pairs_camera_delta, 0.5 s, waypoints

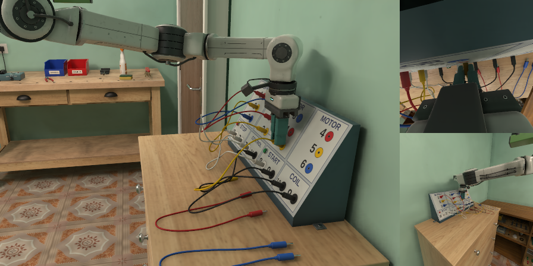R 204 15 897, 1 94 34, 21 33 -92, 11. Base. Camera 451, 1 -94 -33

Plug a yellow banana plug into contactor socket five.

position x=+0 y=+1 z=-1 rotation rx=+0.4 ry=+0.4 rz=-1.6 grip=+13 | base forward=+0 left=+0 turn_left=+0.0
